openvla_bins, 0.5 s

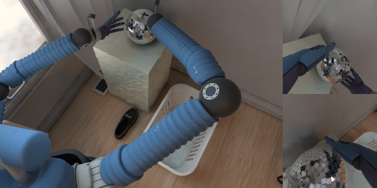R 34 -363 1196, -54 -30 79, 78 19 60, 33, tips 78 101 99, 34 144 127, 6 154 135, -22 145 128. L -72 -334 1127, 100 -5 8, 9 52 -85, 48, tips 78 -101 98, 36 -158 114, 6 -169 120, -24 -159 115. Camera 1713, -2 -40 -91

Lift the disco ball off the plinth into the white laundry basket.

112 122 137 128 128 128 72 128 128 128 128 128 128 128 128 128 128 128 128 142 128 128 128 128 128 104 128 128 128 128 128 128 128 128 128 128 128 128
